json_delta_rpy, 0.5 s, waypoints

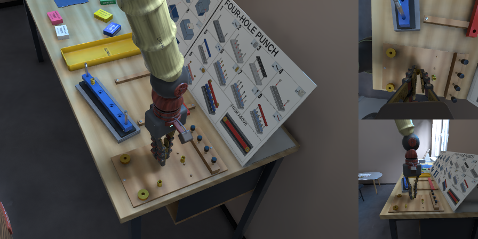R 592 82 41, 1 0 -100, 99 10 1, 9. Camera 264 -408 869, 39 52 -76, 85 -51 9

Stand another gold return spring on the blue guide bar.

{"arm": {"position": {"x": -10.7, "y": 47.5, "z": 88.2}, "rotation": {"roll": -0.2, "pitch": 0.4, "yaw": 0.0}, "grip": 0.00}}
